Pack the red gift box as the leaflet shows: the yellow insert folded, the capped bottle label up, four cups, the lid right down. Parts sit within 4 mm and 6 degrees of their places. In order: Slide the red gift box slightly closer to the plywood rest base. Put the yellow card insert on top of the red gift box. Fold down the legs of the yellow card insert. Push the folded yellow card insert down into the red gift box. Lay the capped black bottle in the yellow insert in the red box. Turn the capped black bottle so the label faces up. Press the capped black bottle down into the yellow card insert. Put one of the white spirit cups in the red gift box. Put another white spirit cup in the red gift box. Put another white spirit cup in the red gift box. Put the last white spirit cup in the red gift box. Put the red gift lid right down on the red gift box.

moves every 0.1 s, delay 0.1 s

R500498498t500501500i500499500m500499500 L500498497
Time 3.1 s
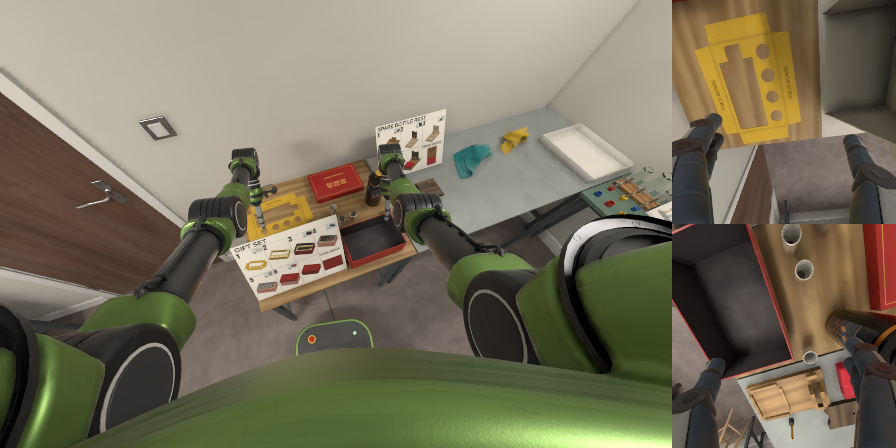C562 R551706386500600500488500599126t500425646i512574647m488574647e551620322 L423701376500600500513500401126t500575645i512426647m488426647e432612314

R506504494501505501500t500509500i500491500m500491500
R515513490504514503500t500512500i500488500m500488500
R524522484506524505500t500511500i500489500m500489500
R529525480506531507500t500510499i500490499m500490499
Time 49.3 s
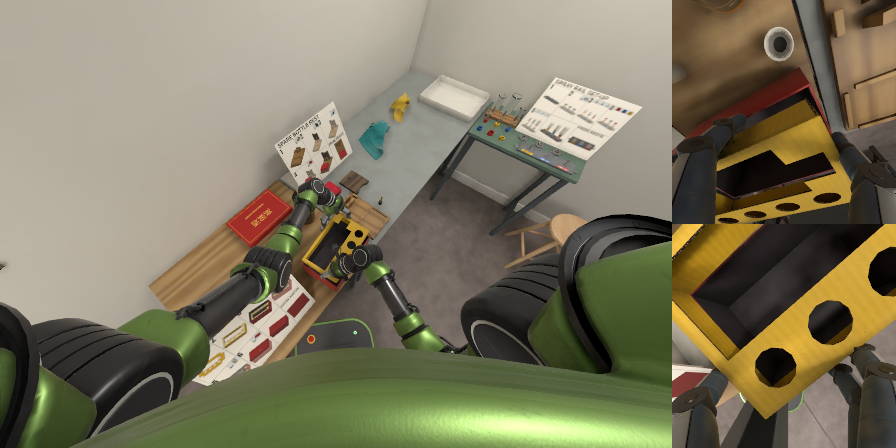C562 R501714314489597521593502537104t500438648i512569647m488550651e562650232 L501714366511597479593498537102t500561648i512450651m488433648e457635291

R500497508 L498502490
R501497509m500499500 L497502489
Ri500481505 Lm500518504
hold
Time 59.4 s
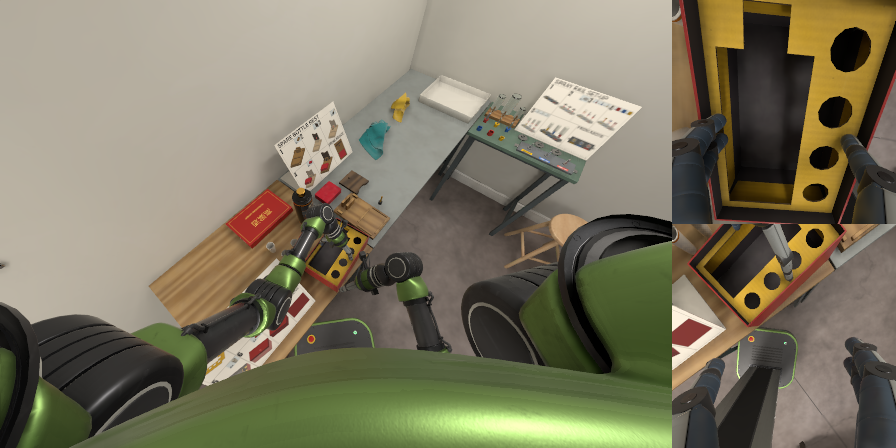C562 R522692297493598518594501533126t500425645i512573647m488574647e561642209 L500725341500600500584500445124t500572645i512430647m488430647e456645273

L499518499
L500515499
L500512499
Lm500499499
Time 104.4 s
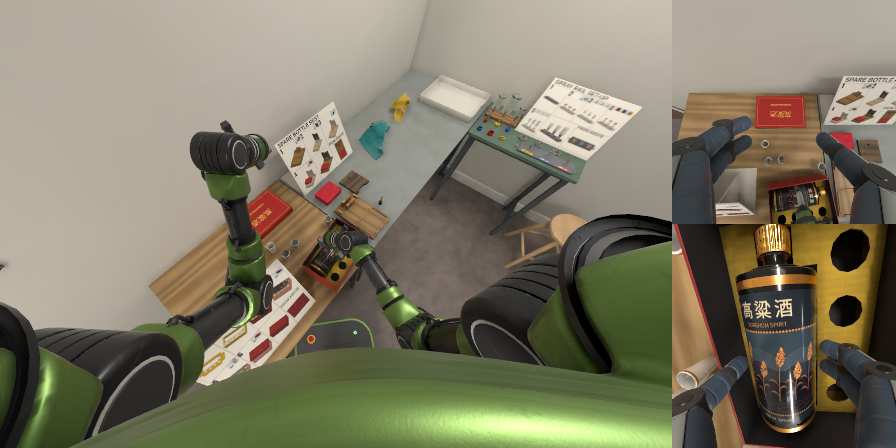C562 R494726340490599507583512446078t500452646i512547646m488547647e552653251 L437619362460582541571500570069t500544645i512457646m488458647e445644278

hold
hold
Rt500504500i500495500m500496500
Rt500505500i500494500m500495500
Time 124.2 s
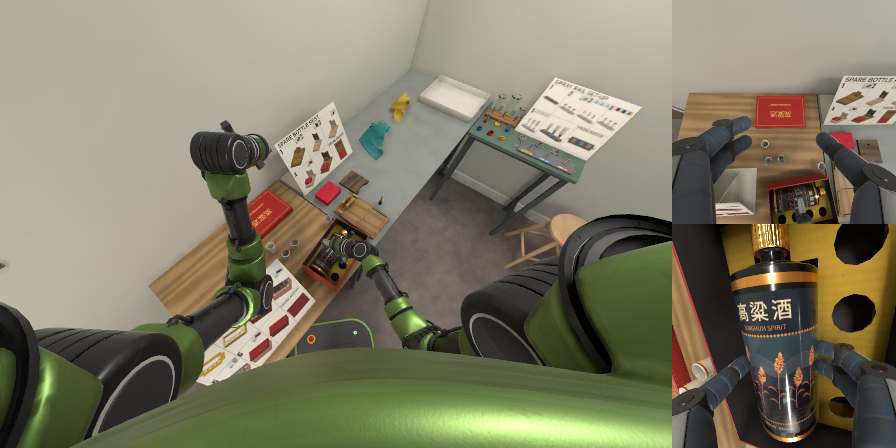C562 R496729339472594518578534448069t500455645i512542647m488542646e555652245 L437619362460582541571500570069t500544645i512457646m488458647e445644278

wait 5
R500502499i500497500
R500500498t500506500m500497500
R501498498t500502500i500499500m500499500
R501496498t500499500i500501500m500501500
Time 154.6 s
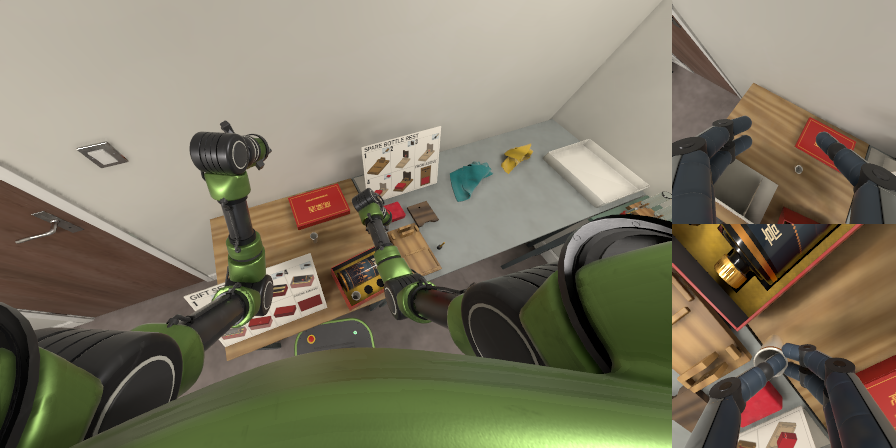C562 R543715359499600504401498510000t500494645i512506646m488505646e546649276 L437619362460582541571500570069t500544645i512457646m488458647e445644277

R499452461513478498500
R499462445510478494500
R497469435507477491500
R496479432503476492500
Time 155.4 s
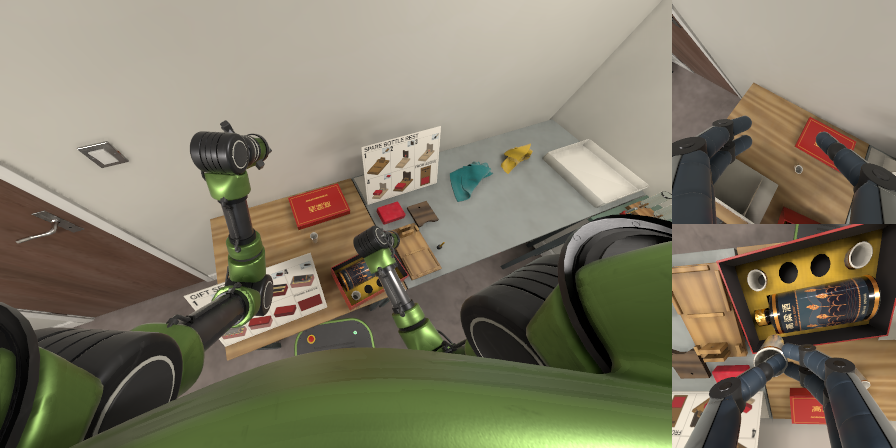C562 R541697329501599517407507465000t500494645i512506646m488505646e560651235 L437619362460582541571500570069t500544645i512457646m488458647e445644278

R506517442487493501500
R505513456490496501500
R504508473
R501503487497499500500
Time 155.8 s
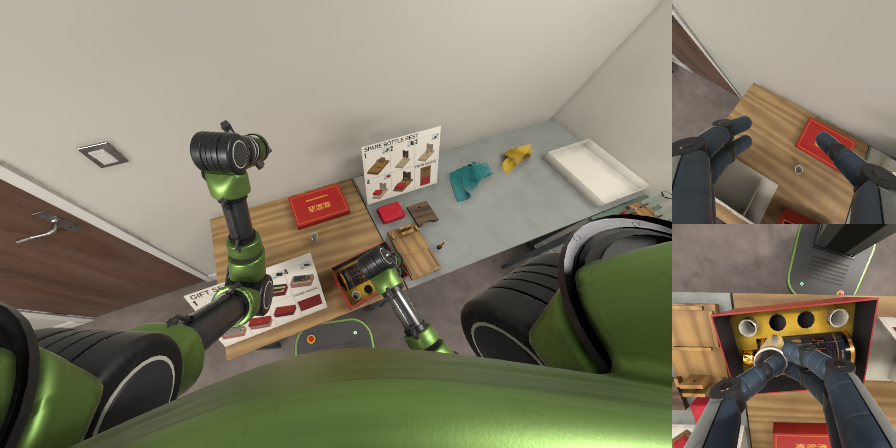C562 R542703308500600502410500456000t500494645i512506646m488505646e567647223 L437619362460582541571500570069t500544645i512457646m488458647e444644278

R500500496
hold
hold
hold
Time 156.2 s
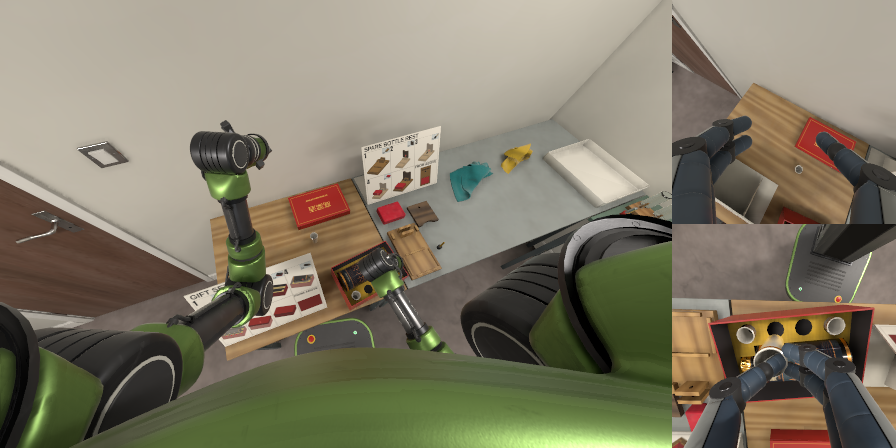C562 R543704306500600500411500455000t500494645i512506646m488505646e568646222 L437619362460582541571500570069t500544645i512457646m488458647e445644278

hold
R501512499
R501525500
R501539500
R501545500
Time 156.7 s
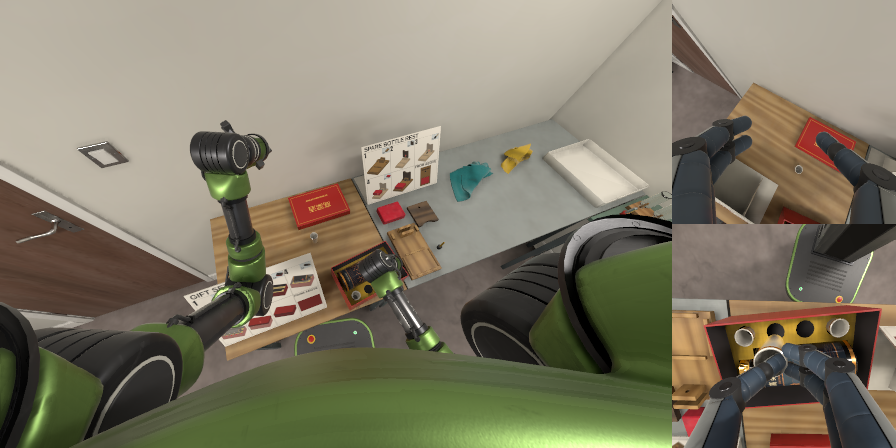C562 R543708306500600500411500455000t500494645i512506646m488505646e568646222 L437619362460582541571500570069t500544645i512457646m488458647e445644278

R501543500
R501538499500500500500
R500533499
R500530499t500511495m500490495
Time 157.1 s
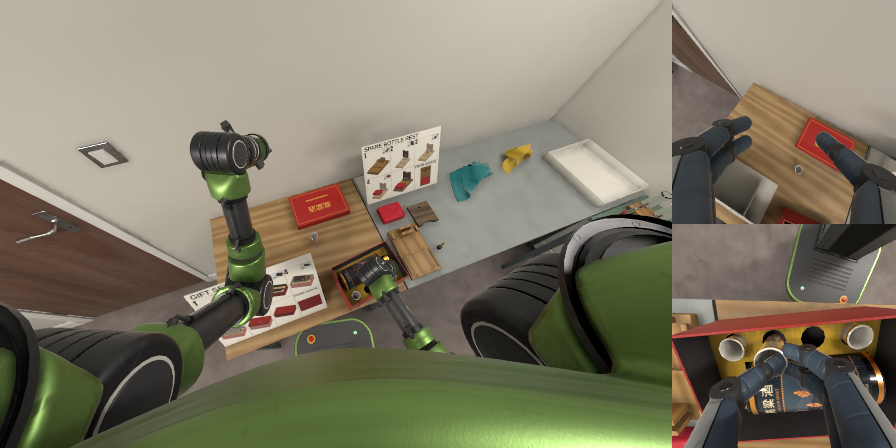C562 R543722306500600500411500455000t500494645i512506646m488505646e567647224 L437619362460582541571500570069t500544645i512457646m488458647e445644278

R500526499
R500520499t500508496i500492497m500492496
R500512499t500503499i500497499m500498499
Rt500499500i500501500m500501500
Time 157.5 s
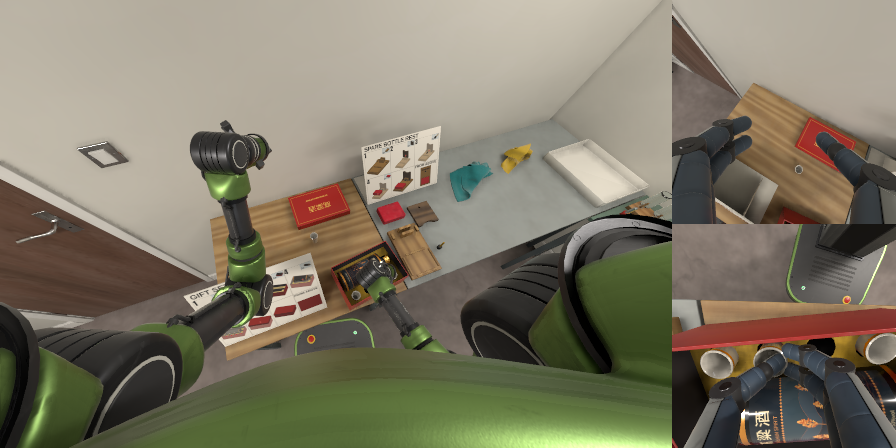C562 R543731306500600500411500455000t500494645i512506646m488505646e566648226 L437619362460582541571500570069t500544645i512457646m488458647e445644278

Rt500498500i500502500m500503500
Rt500497500i500504500m500504500
Rt500496500i500504500m500504500
hold
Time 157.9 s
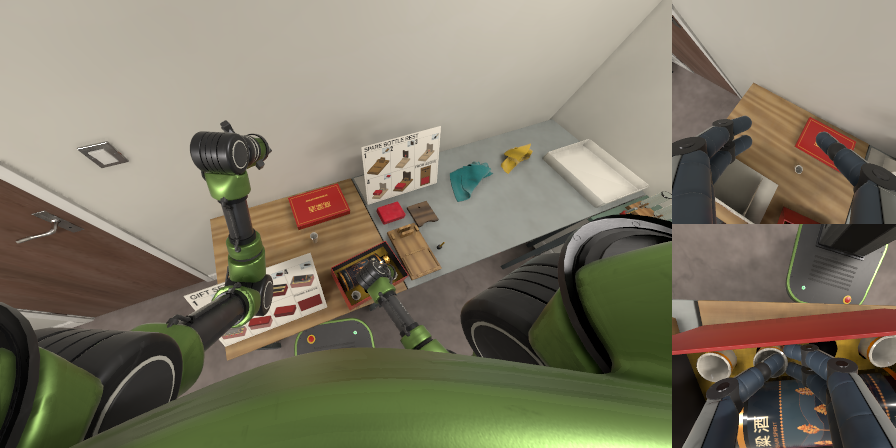C562 R543732306500600500411500455000t500491645i512508647m488508646e566648226 L437619362460582541571500570069t500544645i512457646m488458647e445644278

Rm500503500
hold
Rt500499500i500501500
Rt500499500
hold
Rt500499500
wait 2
R501490500
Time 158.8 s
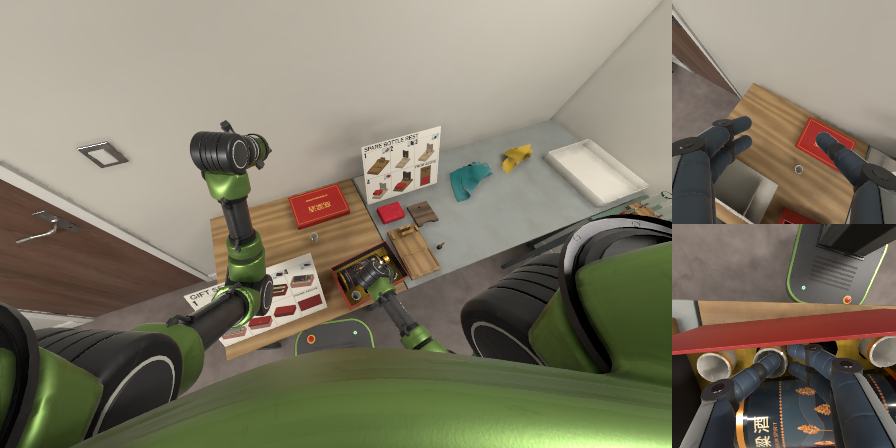C562 R543732306500600500411500455008t500487645i512512647m488512646e566648226 L437619362460582541571500570069t500544645i512457646m488458647e445644278

R501479500500501499500
R501460500
R499446502t500499500i500502500m500502500
R494446515499502502500
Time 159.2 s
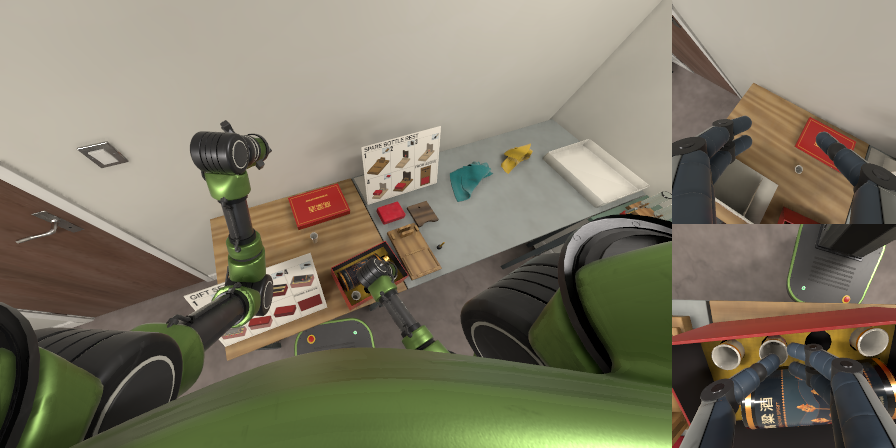C562 R543724307500600500410500456008t500487645i512512647m488512646e566648225 L437619362460582541571500570069t500544645i512457646m488458647e445644278

R488455530496505504500
R483472548493508506500t500499500
R479486560490508507500
R474496564485506507500
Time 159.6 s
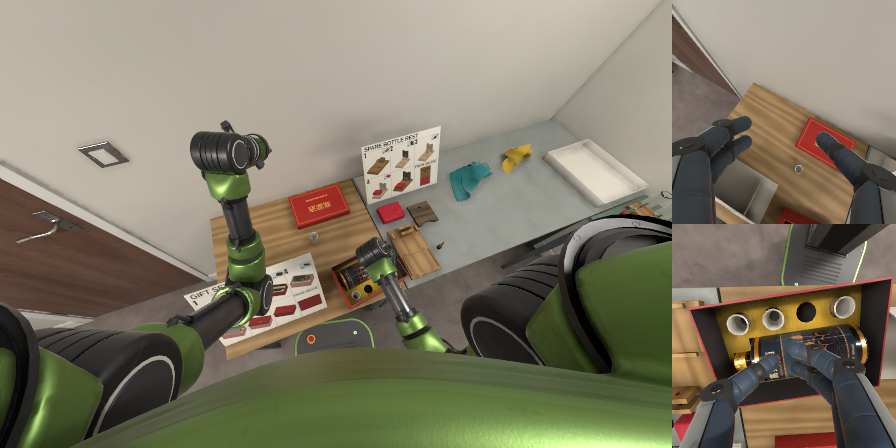C562 R539710317496600496408494461011t500486645i512514647m488514646e561650231 L437619363460582541571500570069t500544645i512457646m488458647e444644279

R468501563481502507500
R459505556480493505500
R452509549484485503500
R447513544492478501500
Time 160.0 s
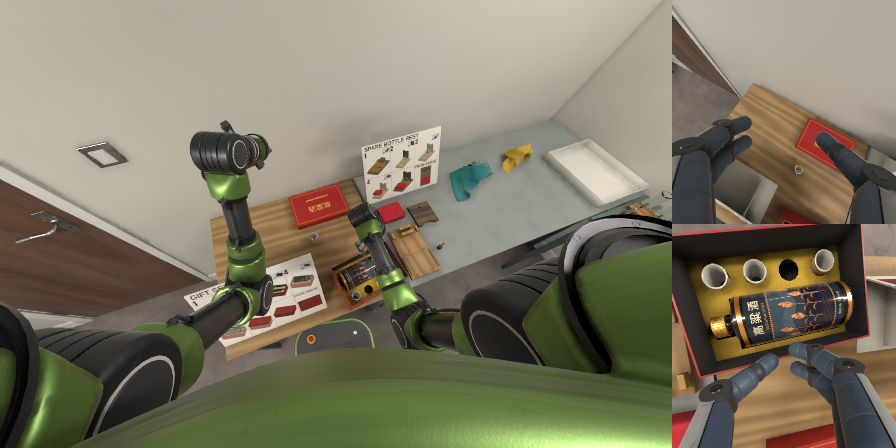C562 R529711336489596475409480464011t500485645i512514647m488514646e549652259 L437619362460582541571500570069t500544645i512457646m488458647e445644278

R445514541500476499500
R441514537507476499500
R439513532511478499500
R435511525514481499500
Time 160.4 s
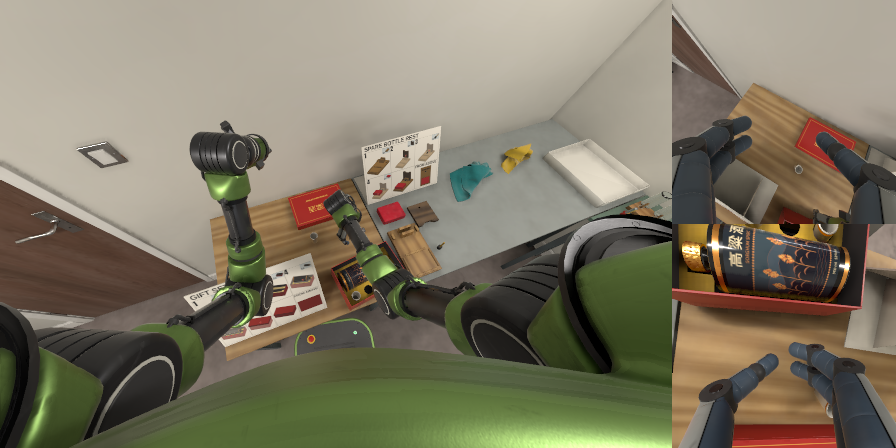C562 R511716350497596471421480441011t500485645i512514647m488514646e539648278 L438619362460582541571500570069t500544645i512457646m488458647e445644278

R433509519515483500500
R431506511516485501500
R431504506516487502500
R436502500514489502500
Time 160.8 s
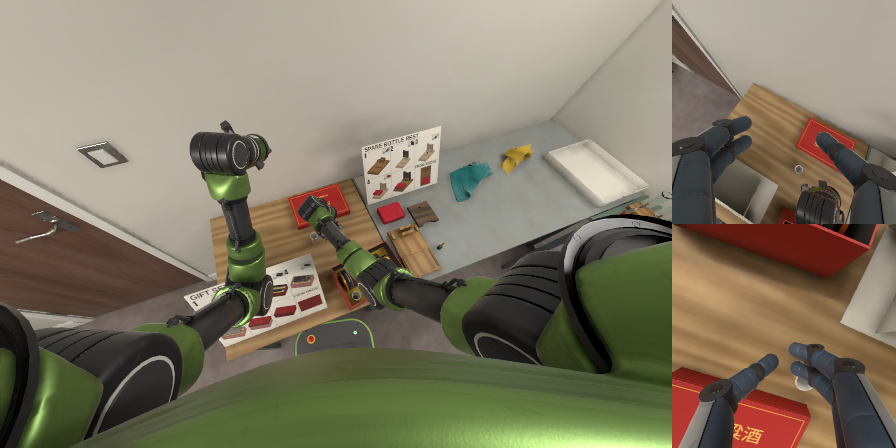C562 R492719357502599485433490426011t500485645i512514647m488514646e529644284 L438619362460582541571500570069t500544645i512457646m488458647e445644278

R446500497512492503500
R465500496508495502500
R482499498
R495499499502499501500
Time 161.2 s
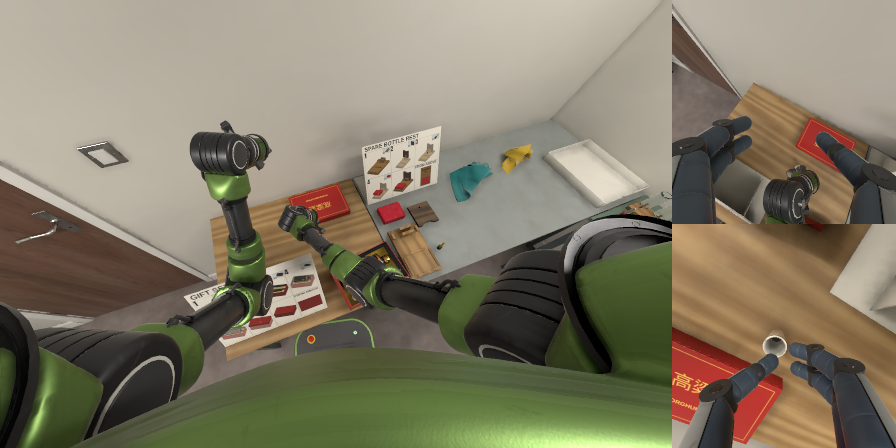C562 R473720358501600499441500419011t500485645i512514647m488514646e521641284 L438619362460582541571500570069t500544645i512457646m488458647e445644278

hold
hold
hold
hold
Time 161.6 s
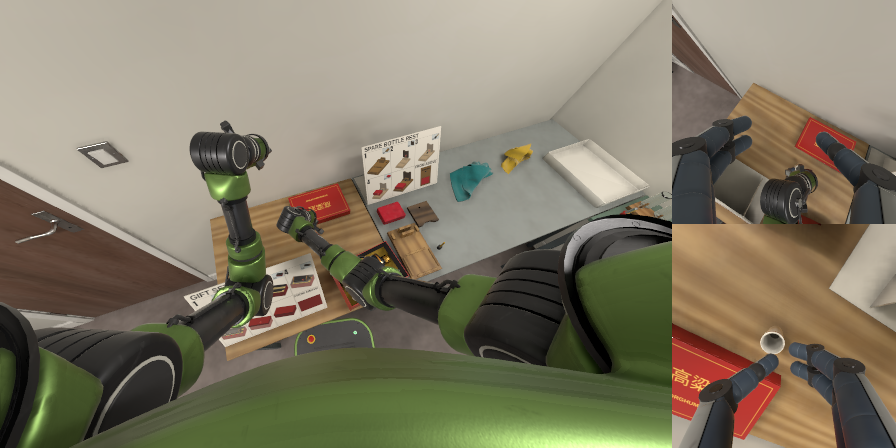C562 R472720358501600500442501419011t500485645i512514647m488514646e520641284 L438619362460582541571500570069t500544645i512457646m488458647e445644278

R501509498
R502519498
R503525498499499501500
R503526499
R502523499
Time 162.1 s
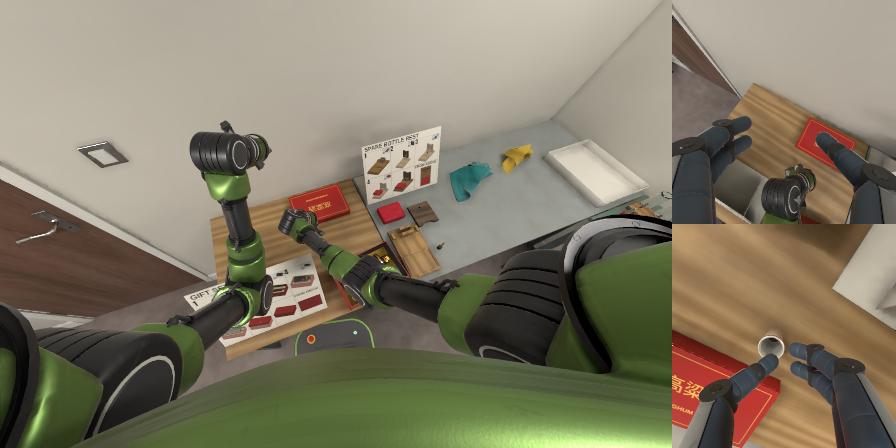C562 R472723357501600500442501419011t500485645i512514647m488514646e519640285 L438619362460582541571500570069t500544645i512457646m488458647e445644278

R501520499
R501513498
hold
hold
